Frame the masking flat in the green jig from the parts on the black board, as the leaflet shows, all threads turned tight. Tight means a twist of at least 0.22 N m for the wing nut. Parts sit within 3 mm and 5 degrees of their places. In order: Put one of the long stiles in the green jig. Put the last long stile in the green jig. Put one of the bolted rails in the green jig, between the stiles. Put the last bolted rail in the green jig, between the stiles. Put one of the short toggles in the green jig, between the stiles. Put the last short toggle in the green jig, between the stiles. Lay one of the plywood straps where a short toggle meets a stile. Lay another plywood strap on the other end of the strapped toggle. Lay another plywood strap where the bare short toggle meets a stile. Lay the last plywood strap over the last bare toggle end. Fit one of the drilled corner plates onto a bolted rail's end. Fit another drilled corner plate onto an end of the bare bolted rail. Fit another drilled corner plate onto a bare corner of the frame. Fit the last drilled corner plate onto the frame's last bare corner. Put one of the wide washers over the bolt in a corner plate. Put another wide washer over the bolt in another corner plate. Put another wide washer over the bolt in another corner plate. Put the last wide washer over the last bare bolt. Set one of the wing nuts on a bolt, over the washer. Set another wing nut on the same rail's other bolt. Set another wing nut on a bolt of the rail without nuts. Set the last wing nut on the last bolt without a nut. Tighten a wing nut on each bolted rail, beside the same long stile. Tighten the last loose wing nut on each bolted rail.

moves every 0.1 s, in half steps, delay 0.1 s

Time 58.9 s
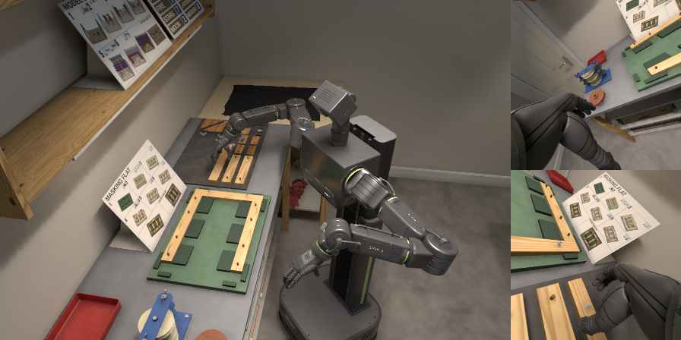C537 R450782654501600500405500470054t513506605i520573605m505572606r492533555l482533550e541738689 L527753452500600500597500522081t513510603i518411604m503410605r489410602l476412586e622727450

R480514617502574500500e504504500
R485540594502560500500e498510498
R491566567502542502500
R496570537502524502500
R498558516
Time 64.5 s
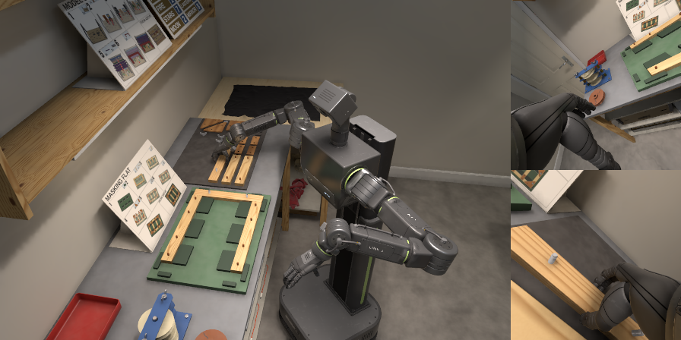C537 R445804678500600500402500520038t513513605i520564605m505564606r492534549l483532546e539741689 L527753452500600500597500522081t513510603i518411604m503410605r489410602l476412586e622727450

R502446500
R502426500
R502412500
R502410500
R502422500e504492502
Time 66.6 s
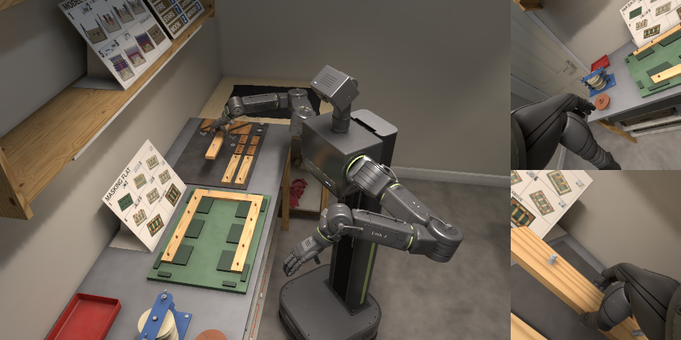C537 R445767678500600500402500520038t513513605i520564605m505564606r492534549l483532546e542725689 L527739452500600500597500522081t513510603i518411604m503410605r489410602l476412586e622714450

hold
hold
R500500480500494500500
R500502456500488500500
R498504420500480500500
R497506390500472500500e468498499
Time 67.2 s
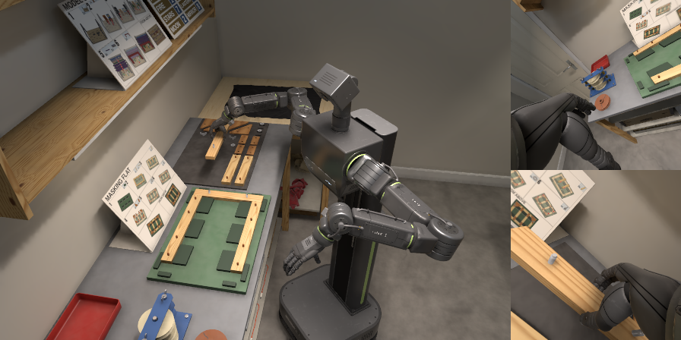C537 R445767675500600500402500517038t513513605i520564605m505564606r492534549l483532546e541723689 L527738453500600500597500522081t513510603i518411604m503410605r489410602l476412586e622712450

R497508368500468500500e456498498
R496508358498464500500e447498497
R495510354498464500500
R497510354498462500500
R497510352498462500500
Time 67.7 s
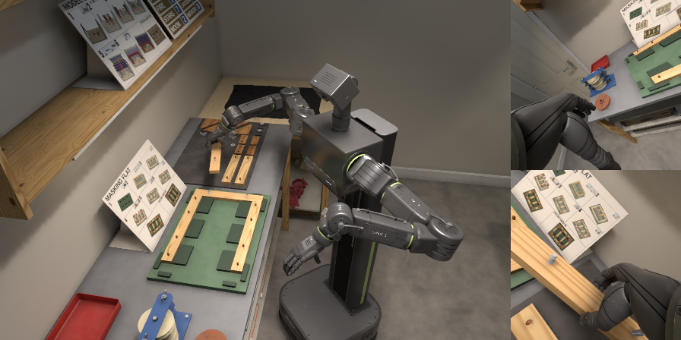C537 R444769650500600500400500496038t513513605i520564605m505564605r492534549l483532546e532722689 L527738452500600500597500522081t513510603i518411604m503410605r489410602l476412586e622712450

R497508352498462500500
R495508352498462500500
R497510352498462500500
R497510354498462500500
R497510354498462500500
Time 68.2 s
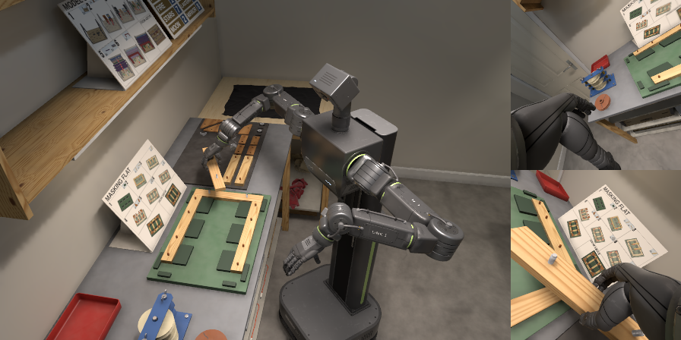C537 R442772620500600500405500470038t513513605i520564605m505564605r492534549l483532546e512717684 L527738452500600500597500522081t513510603i518411604m503410605r489410602l476412586e622712450

R497510354498462500500
R495508352498462502500
R495508352498462502500e388468405 Le500502500
R495508352498462500500
R495508354500464500500
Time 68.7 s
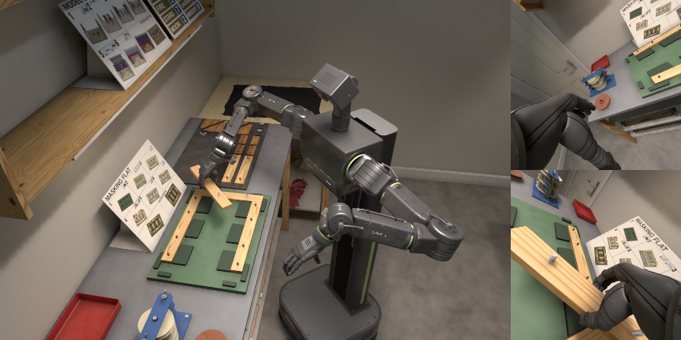C537 R441775590500600500416500446038t513513605i520564605m505564605r492534549l483532546e489712670 L527738452500600500597500522081t513510603i518411604m503410605r489410602l476412586e623712450

R495508354500464500500
R495508352498464502500
R495508352498462502500
R495508352498462502500e445490369
R495508352498462500500e454492362
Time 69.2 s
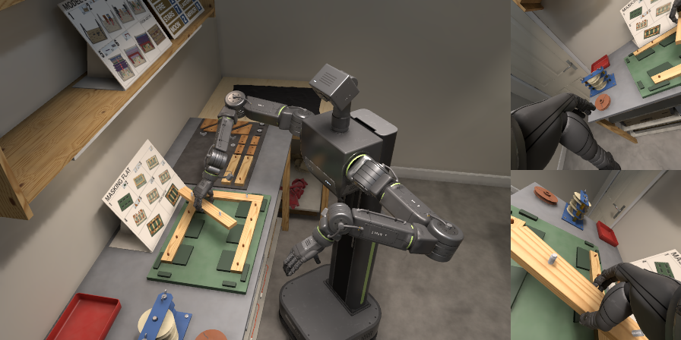C537 R440777560500600501433501426038t513513605i520563605m505563605r492534549l483532546e471708646 L527738452500600500597500522081t513510603i518411604m503410605r489410602l476412586e623713450

R495508352498462500500e464496359
R495508352498462500500e476504362
R493506352496464502500e486514361
R493508354496464502500
R493508354496464502500
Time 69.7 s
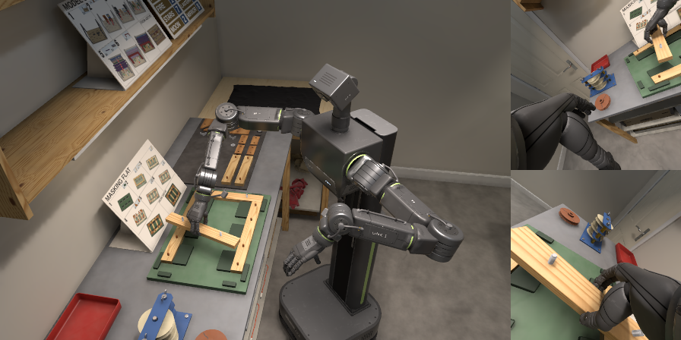C537 R438780530501600501455501411038t513513605i520563605m505563605r492534549l483532546e464707618 L527739452500600500597500523081t513510603i518411604m503410605r489410602l476412586e623713450

R494514358496464502500
R496536380496470502500 L502498504
R497558408496478500500
R499564446498486500500
R500556476
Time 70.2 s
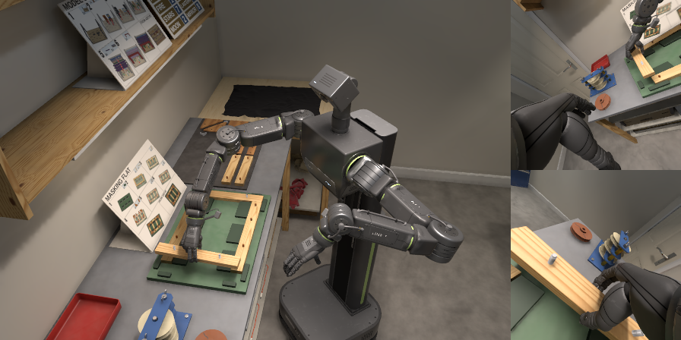C537 R437786503501600501477501403038t513513605i520563605m505563605r492534549l483532546e467720592 L527739452500600500597500522081t513510603i518411604m503410605r489410602l476412586e623713450

R500534496498498502500
R500516502
hold
hold
hold
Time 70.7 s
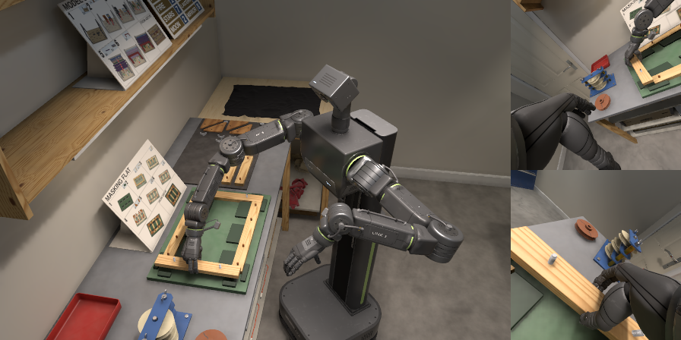C537 R437793499500600500480500402038t513513605i520563605m505563605r492534549l483532546e470726587 L527738452500600500597500522081t513510603i518411604m503410605r489410602l476412586e623713450

hold
hold
R501496506
R501496508
hold
hold
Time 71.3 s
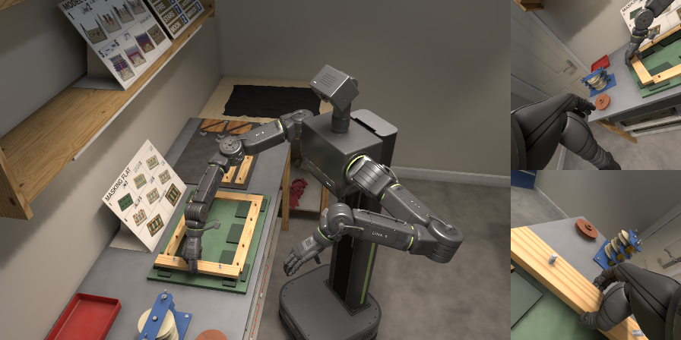C537 R437793499500600500480500402038t513513605i520563605m505563605r492534549l483532546e469726587 L527739452500600500597500522081t513510603i518411604m503410605r489410602l476412586e623713450

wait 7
R502498502
R504502498
R506504495500498498500
R506508495
R504510498
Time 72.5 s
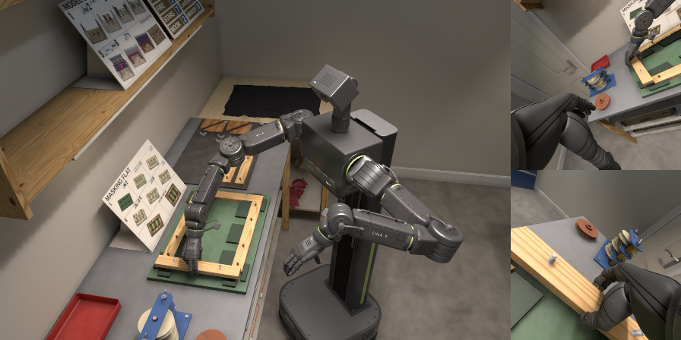C537 R437794499501600500480500402038t513513605i520563605m505563605r492534549l483532546e470727587 L527739452500600500597500522081t513510603i518411604m503410605r489410602l476412586e623713450

R502512502
R502512504
R500512504
R501508506
R503508506e503500492
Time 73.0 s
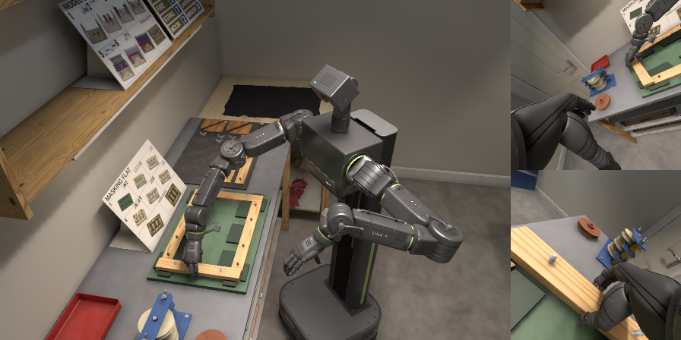C537 R437797499501600500481500402038t513513605i520563605m505563605r492534549l483532546e471729585 L527739452500600500597500522081t513510603i518411604m503410605r489410602l476412586e623713450

R503508506e503500492
R502510504e505504491
R502510504
R502512504
R502512504
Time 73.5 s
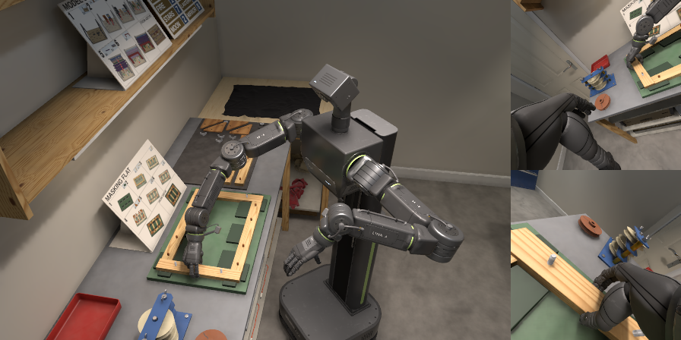C537 R437799499501600500481500402038t513513605i519563605m505563605r492534549l483532546e471730585 L527739452500600500597500522081t513510603i518411604m503410605r489410602l476412586e623713451

R502512504
hold
hold
hold
Rt503534490m499482494
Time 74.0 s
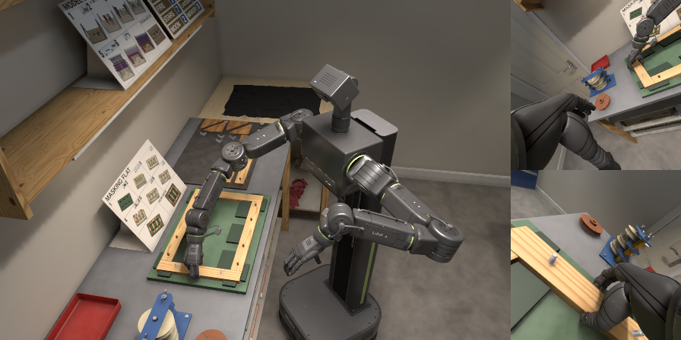C537 R437801499501600500481500402038t513513605i519563605m505563605r492534549l483532546e472731584 L527738452500600500597500522081t513510603i518411604m503410605r489410602l476412586e623713450

R502504502t501517497i499492499m500491498
Rt500499500i500501500m501500500
Rm500501500
Rt500499500i500502500m500502500
R500500504t500499500i500502500m500502500
Rt500498500i500503500m500504500
Rt501493499i500508500m500510500r500500502l500500501
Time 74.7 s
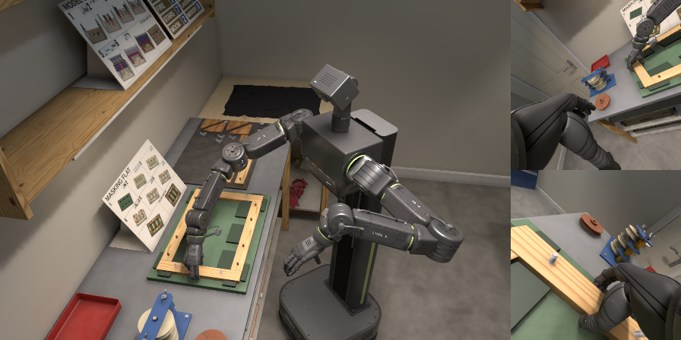C537 R437801499501600500481500402044t512509605i519566605m505565605r492534549l483532546e472732584 L527739452500600500597500522081t513510603i518411604m503410605r489410602l476412586e623713450

Rt500495500i500506500m500511500
Rt500498500m500510500r499501504l500501503
Rm500507500r499500503
R502488504r499500503
R502468504t500501500m500502500r500500502l500500501
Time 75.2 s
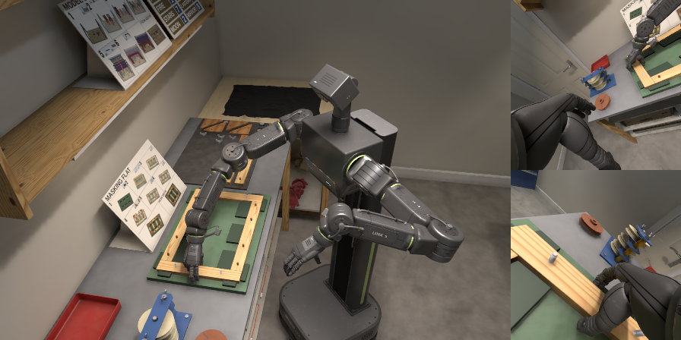C537 R437801499501600500481500402057t512505605i519572605m505577605r491534553l482533548e472732584 L527739452500600500597500522081t513510603i518411604m503410605r489410602l476412586e623713450

R503436508500502502500m500497500r500500502l500500501
R503406514500504502500m500495500l500500501
R504400542500510502500m500495500l500500501
R510414577500520502500e465406588
R513442613500530500500e471406609
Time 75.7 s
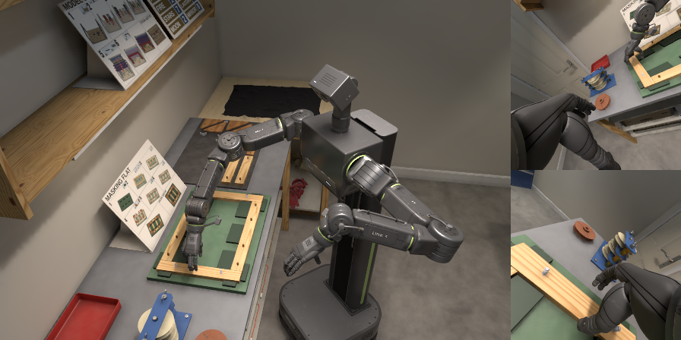C537 R437787502499600500477500403054t512506605i519572605m505573605r491534555l482533550e468722590 L527739452500600500597500522081t513510603i518411604m503410605r489410602l476412586e623713450

R518468635500536498500m500499500
R521486645500538498500
R523496646500538498500
R521500645500538498500
R521500645500540498500
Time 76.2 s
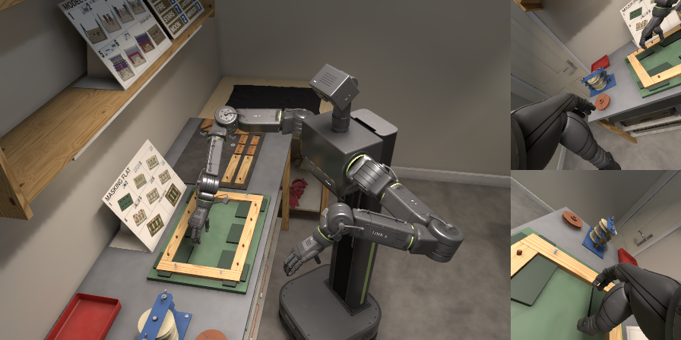C537 R440782529499600500454499411054t512506605i519572605m505572605r491534555l482533550e464707614 L527739452500600500597500522081t513510603i518411604m503410605r489410602l476412586e623713451

R519500645500540498500
R519500645500540498500e535510629
R519500647502538498500e545508626
R519500645502538498500e552508621 Le498496498
R519500645502540498500e562512618
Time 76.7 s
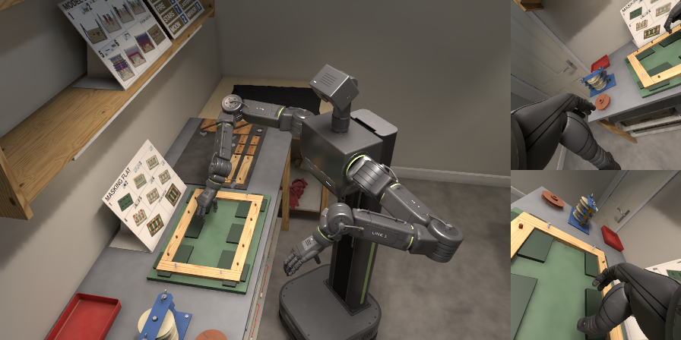C537 R444782558499600499432499427054t512506605i519572605m505572605r491534555l482533550e469708642 L527739452500600500597500522081t513510603i518411604m503410605r489410602l476412586e623713450

R519502645502540500500e572514617
R519502645502540500500
R519502645502540500500
R519502645502540498500
R519502647502540498500
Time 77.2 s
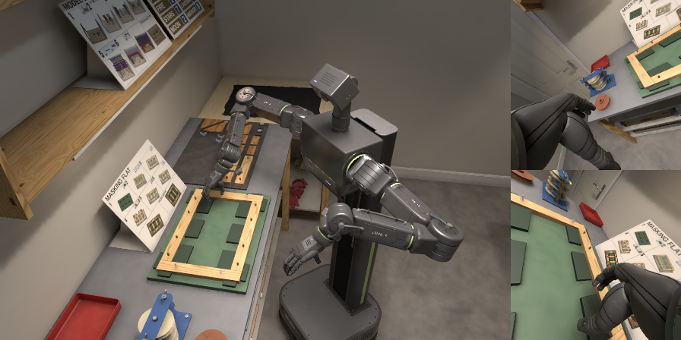C537 R447782586499600499414499449054t512506605i519572605m505572605r491534555l482533550e484712666 L527738452500600500597500522081t513510603i518411604m503410605r489410602l476412586e623713450

R519500647502540498500
R521500647502540500500
R527500644502540500500e635528565
R536502641502540500500
R550502636502538500500
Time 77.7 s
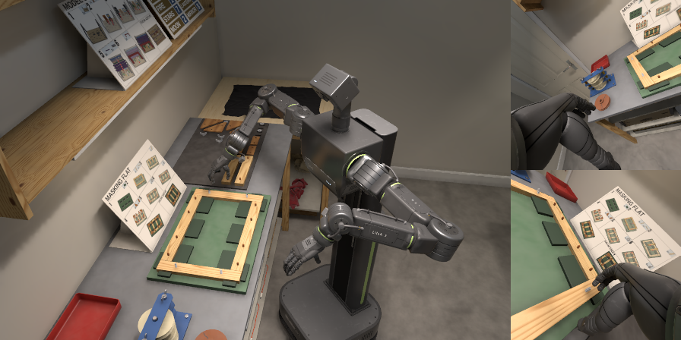C537 R451781616499600499403499474054t512506605i519572605m505572605r491534555l482533550e509717683 L527738452500600500597500522081t513510603i518411604m503410605r489410602l476412586e623713450

R561502631502538500500
R571500628502538500500e657506520
R577500625502538500500e655500507
R581502623502538500500e654494495
R580508619500536498500e635472486
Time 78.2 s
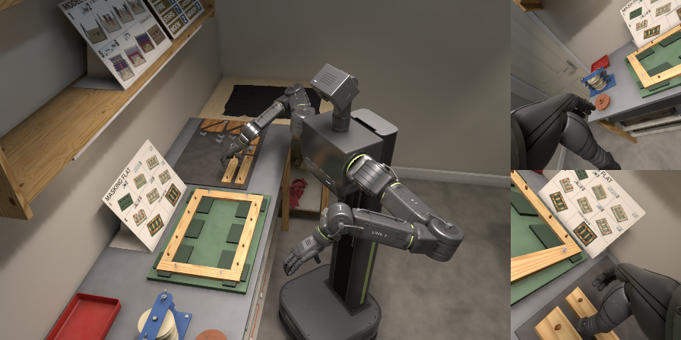C537 R464782642499600500400499501054t512506605i519572605m505572605r491534555l482533550e541720690 L527738452500600500597500522081t513510603i518411604m503410605r489410602l476412586e622713450

R569528604502532498500e597460488
R552556577502524498500e546462493
R531570549502516500500e504478500
R517566524e486494503
R507546509e484504504
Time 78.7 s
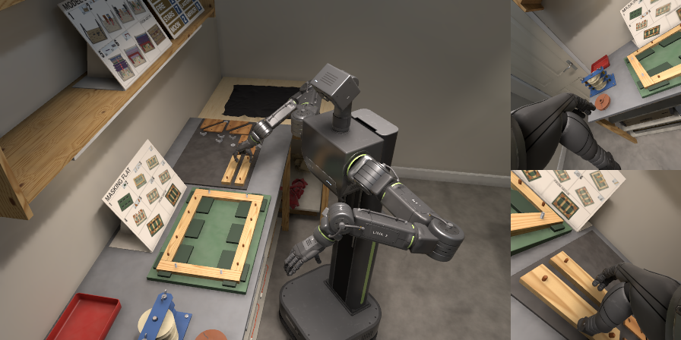C537 R476790659500600500402499519054t512506605i519572605m505572605r491534555l482533550e558714688 L528738452500600500597500522081t513510603i518411604m503410605r489410602l476412586e623713450

Re488506501
hold
hold
hold
hold
hold
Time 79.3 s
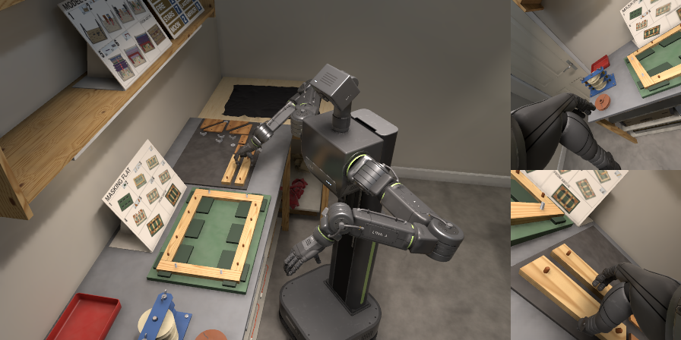C537 R476795659500600501402500520054t512506605i519572605m505572605r491534555l482533550e556715688 L527738452500600500597500522081t513510603i518411604m503410605r489410602l476412586e622713450

R500500500
R500502498
hold
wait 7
R498510502
R496520502498498498500
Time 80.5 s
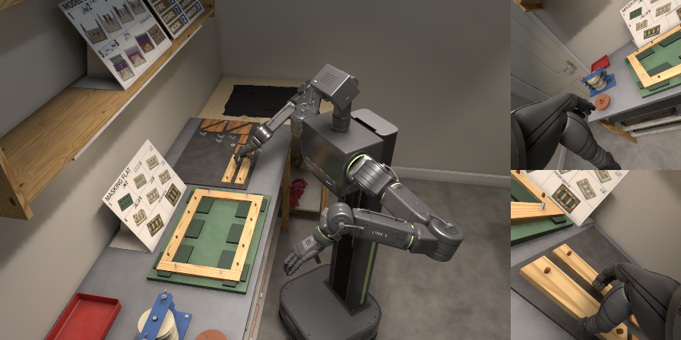C537 R476795659500600501402500520054t512506605i519572605m505572605r491534555l482533550e556715688 L527738452500600500597500522081t513510603i518411604m503410605r489410602l476412586e622713450

R496534502
R498540502
R498538502
R500530500
R502518500
